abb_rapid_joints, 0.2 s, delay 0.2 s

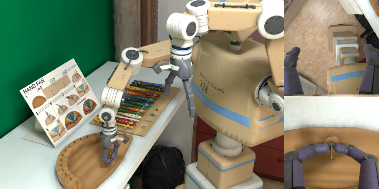R joints 92 5 -119 58 -65 14 109, 478 -165 751, 0 0 -100, 79 62 0, 8, tips 0 -13 129, 0 12 130. L joints 165 0 -145 84 -50 77 -105, 373 169 1168, 0 0 -100, 0 -100 0, 126, tips 0 75 146, 0 -74 147. Torso joints 436. Base. Camera 887 960 1678, -39 -80 -46, -90 44 0
T_ROB_R: MoveAbsJ [91.6,4.5,-118.6,57.7,-64.8,14.1,108.5], vmax, fine, tool0;
T_ROB_R: g_MoveTo 8.5;
T_ROB_R: Set_thumb [0.0,-13.2,129.4];
T_ROB_R: Set_index [0.0,11.9,130.2];
T_ROB_L: MoveAbsJ [165.2,-0.1,-144.5,84.1,-50.2,77.2,-105.3], vmax, fine, tool0;
T_ROB_L: g_MoveTo 126.1;
T_ROB_L: Set_thumb [0.0,74.6,146.0];
T_ROB_L: Set_index [0.0,-74.0,146.6];
Set_torso [436.1];
Set_base [0.0,0.0,0.0];

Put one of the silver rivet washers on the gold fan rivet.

T_ROB_R: MoveAbsJ [90.7,4.1,-119.0,56.5,-64.2,14.0,108.1], vmax, fine, tool0;
T_ROB_R: g_MoveTo 0.0;
T_ROB_R: Set_thumb [0.0,-10.8,128.2];
T_ROB_R: Set_index [0.0,7.8,128.2];
Set_base [0.1,0.0,0.0];
